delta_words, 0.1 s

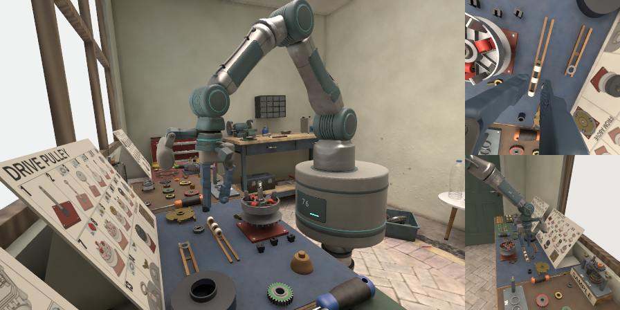R -67 206 547, -6 100 -1, -94 -6 -33, 25. Base. Camera 300, -1 16 99, 100 5 0

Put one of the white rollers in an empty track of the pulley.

R right 1 down 27 ccw 1 B500500500
